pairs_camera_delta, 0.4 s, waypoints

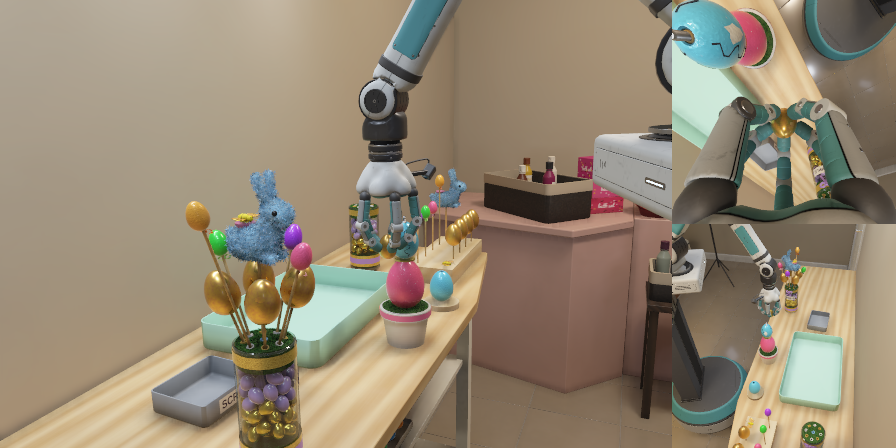R 94 33 1050, 5 97 23, -39 23 -89, 27, tips 0 -21 146, 19 -6 146, 13 17 146, -13 18 146, -21 -6 146. Base. Camera 507, -4 -97 -22

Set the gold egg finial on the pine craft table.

position x=-21 y=+71 z=-44 rotation rx=+0.3 ry=+16.0 rz=+4.2 grip=-15 thumb thumb_x=+0 thumb_y=+15 thumb_z=-8 index index_x=-21 index_y=+7 index_z=-12 middle middle_x=-14 middle_y=-17 middle_z=-12 ring ring_x=+14 ring_y=-17 ring_z=-12 little little_x=+21 little_y=+5 little_z=-12
